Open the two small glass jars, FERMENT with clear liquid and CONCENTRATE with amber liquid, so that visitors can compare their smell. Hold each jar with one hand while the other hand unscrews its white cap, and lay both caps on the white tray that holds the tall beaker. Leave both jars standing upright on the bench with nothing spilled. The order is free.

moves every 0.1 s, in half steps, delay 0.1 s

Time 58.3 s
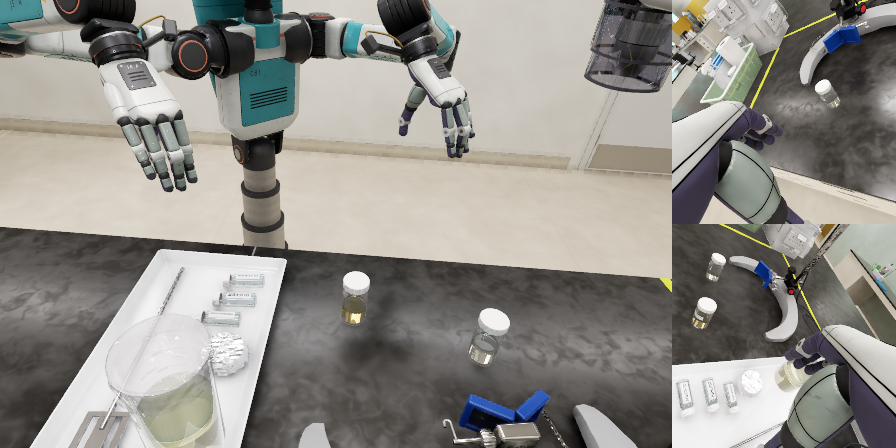C536 R445570382500600500566500425093t515490622i521603619m504605623r487605619l472601598e357540438 L544575423500600500434500575093t515510622i521397619m504395623r487394619l472398598e561557511

hold
R499498502
L500504500e497516495
Re502504501 L499510502e498528493
R500498500e504508501 L499516502e498532493
Re504508501 L500518500e499534491
Re504508501 L500520500e499536491
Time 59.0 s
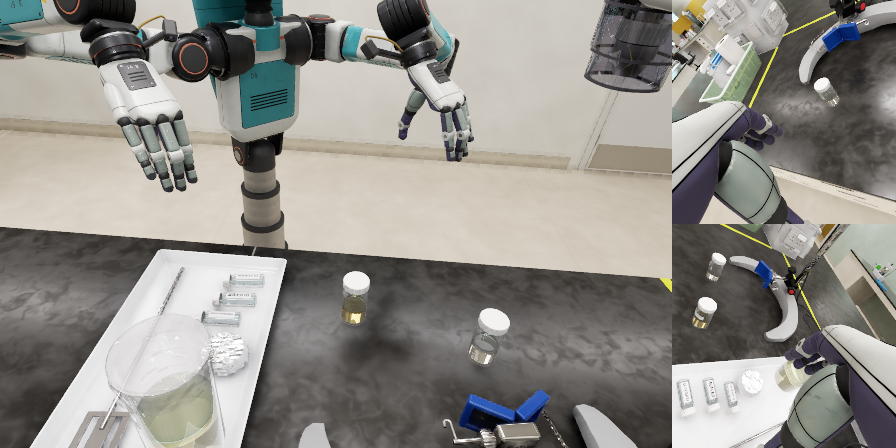C536 R445570382500600500566500425093t515490622i521603619m504605623r487605619l472601598e358541438 L544578423500600500434500575093t515510622i521397619m504395623r487394619l472398598e561562510

Re506512502 L499526502e500542492
Re506514502 L500530500e500546492
Re506516502 L500534500e501548490
Re508516502 L500534500e501550490
Re508518502 L499538502e501554490
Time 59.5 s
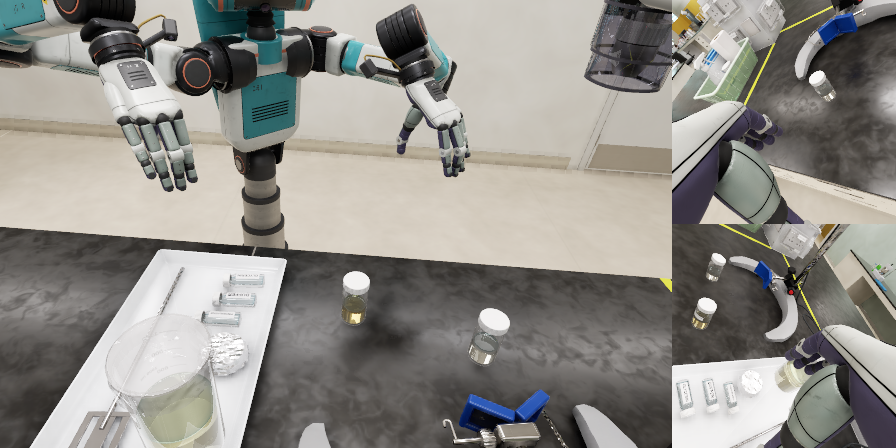C536 R445570382500600500566500425093t515490622i521603619m504605623r487605619l472601598e359544439 L544586422500600500434500575093t515510622i521397619m504395623r487394619l472398598e561574508

Re508518502 L500540500e501554490
R499496502e510518503 L500542500e501556490
Re510520503 L499544502e501558490
Re510520501 L499544502e501556490
Re510520501 L500542500e501554490
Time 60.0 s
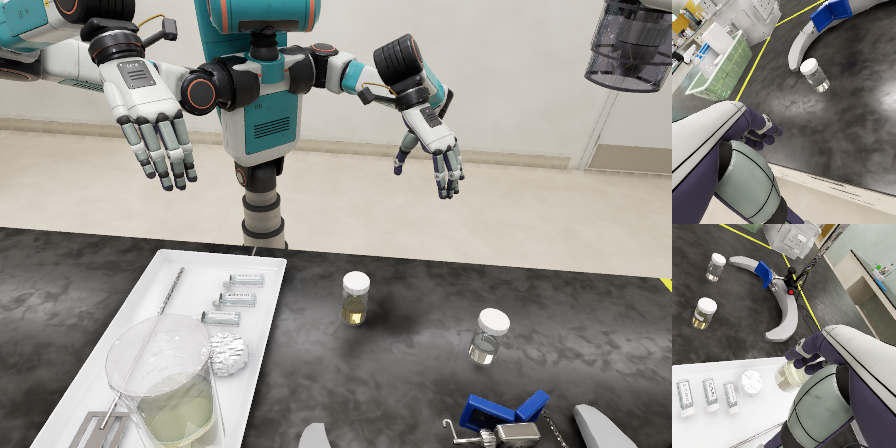C536 R445570382500600500566500425093t515490622i521603619m504605623r487605619l472601598e361549440 L544597422500600500434500575093t515510622i521397619m504395623r487394619l472398598e561590506

Re510520501 L500540500e502554488
Re512520502 L500540500e502554488
Re512520502 L500538500e502554488
Re512520502 L499538502e502552488
Re512522502 L497534501e502550488
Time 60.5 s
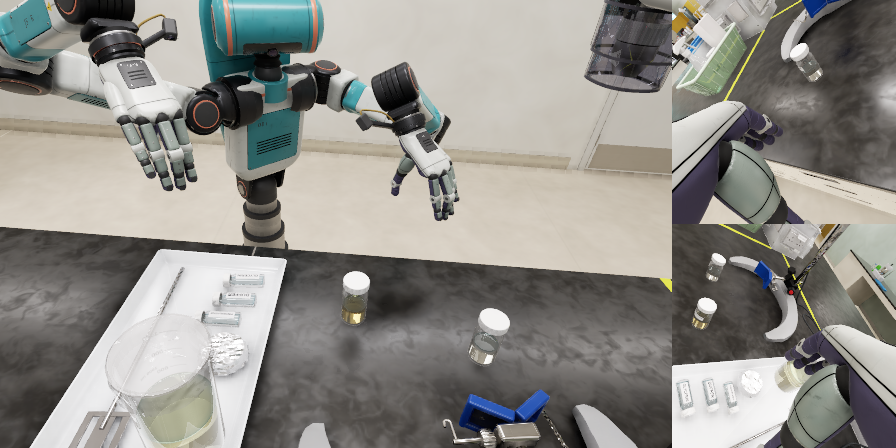C536 R445570382500600500566500425093t515490622i521603619m504605623r487605619l472601598e365555440 L545609422500600500434500575093t515510622i521397619m504395623r487394619l472398598e562605503

R500500500e515522500 L499532502e500548485
Re515522500 L499528502e501546484
Re512518502 L500524500e500540485
Re508512500 L498520499e497532489
Re506510500 L497514501e498524493
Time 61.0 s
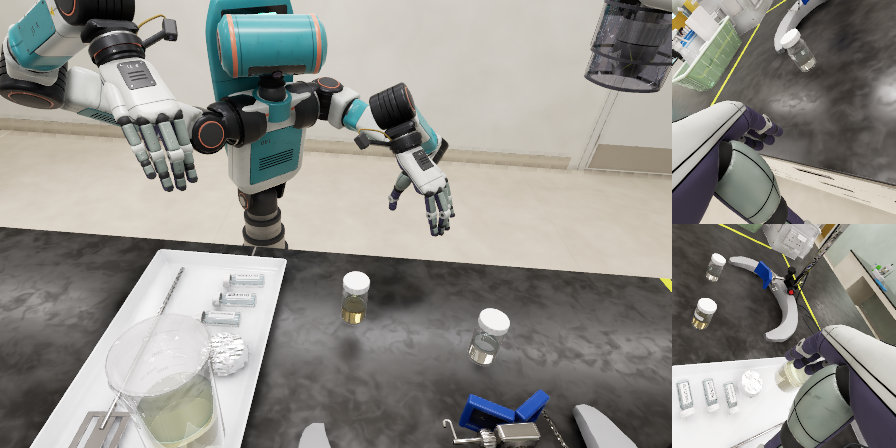C536 R445570382500600500566500425093t515490622i521603619m504605623r487605619l472601598e368561440 L544618422500600500434500575093t515510622i521397619m504395623r487394619l472398598e562618499

R500502500 L499512502e501518496
L501508503
hold
hold
hold
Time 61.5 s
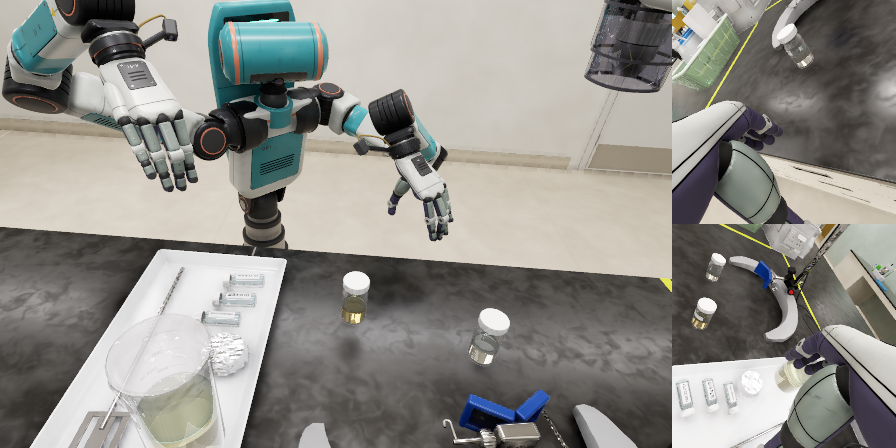C536 R445570382500600500566500425093t515490622i521603619m504605623r487605619l472601598e369562440 L544620423500600500434500575093t515510622i521397619m504395623r487394619l472398598e562622498

hold
hold
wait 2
Li501500500r500513503l500504502
Li502500500m501500500r500539500l501523507
Lm502500500r502564478l506550499
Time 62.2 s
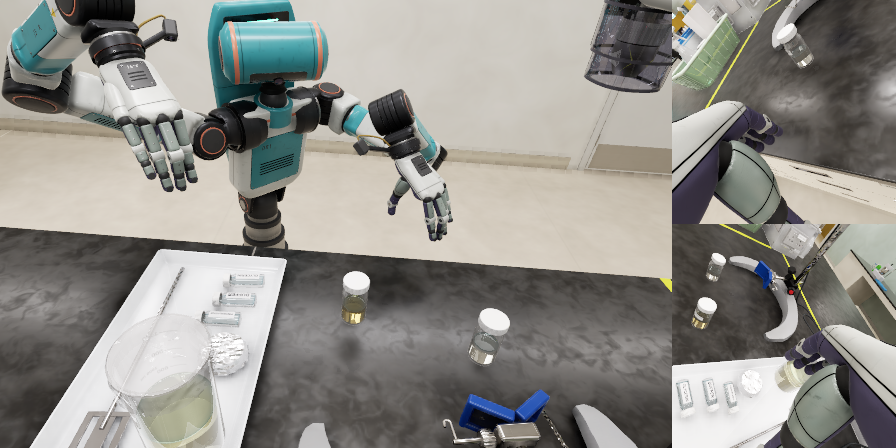C536 R445570382500600500566500425093t515490622i521603619m504605623r487605619l472601598e369562440 L544620423500600500434500575093t515510622i522397619m504395623r487401621l472401600e562622498

Li502500500r503558462l509559480
Lr503536460l508546468
Ll505522474
Ll503507485
Lr501501496
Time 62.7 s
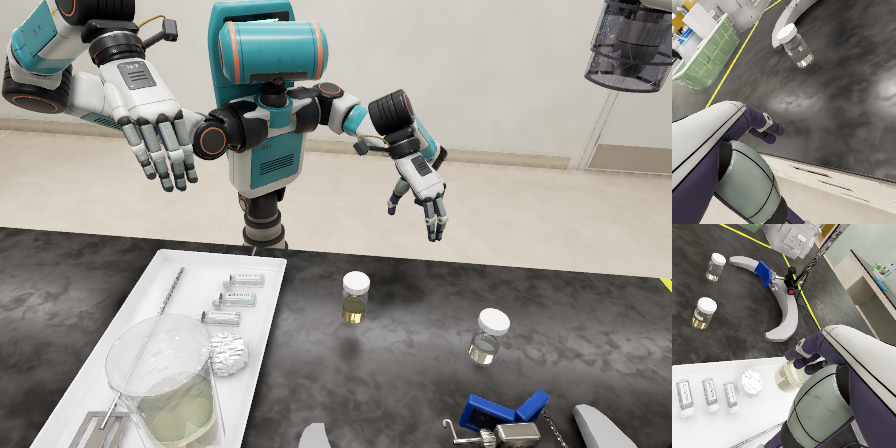C536 R445570382500600500566500425093t515490622i521603619m504605623r487605619l472601598e369562440 L544620423500600500434500575093t515510622i524397619m506395623r491468580l480467575e562622498

Ll502501496
Ri501500500m501500500r500487503l500496502
Ri502500500r500461499l501477507 Ll501500499
Rm502500500r502436478l506450499
Ri502500500r503443462l509441480
